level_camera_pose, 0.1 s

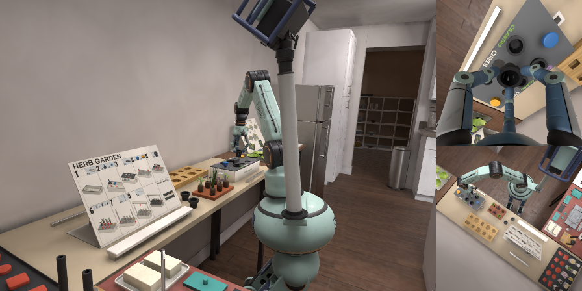R 136 350 1654, -1 100 0, -92 -1 39, 42, tips 0 -27 146, 26 16 146, -25 15 146. Base. Camera 517, 1 19 98, 100 -3 0
R534588663499600500408499539042t500500500i500500500m500500500 B500500500

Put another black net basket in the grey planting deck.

R540593668500600501414500551027t500510497i488492495m511493496
